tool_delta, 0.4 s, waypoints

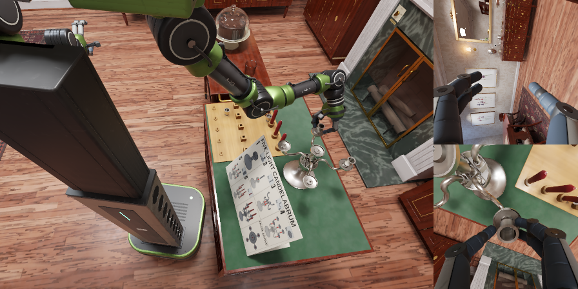R 494 799 599, -2 100 -4, -59 2 81, 32, tips 0 -25 146, 12 23 146, -12 24 146. L -559 585 926, -12 18 98, 2 98 -18, 80, tips 0 49 146, 12 -48 147, -12 -48 147. Base. Camera 1817, 2 85 53, 100 -2 0

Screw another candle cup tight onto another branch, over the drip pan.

R501501499500499501487t500510497i500493498m500493498 L500500500500500500501t500500500i500500500m500500500 B500500500
